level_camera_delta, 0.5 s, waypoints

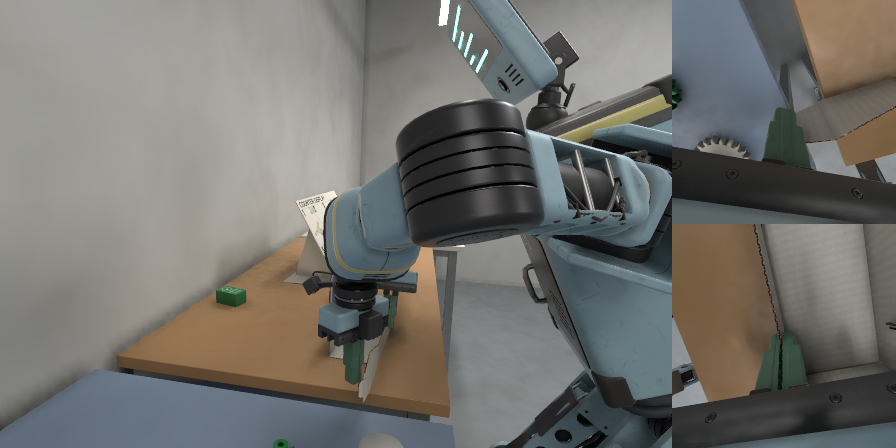R 129 373 841, -8 95 -29, -96 0 28, 1. L 36 345 578, 1 100 -1, 74 0 67, 0. Base. Camera 407, 0 17 99, 100 -2 0

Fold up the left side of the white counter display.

R501502501501500500499 L501499501500510500513 B500500500
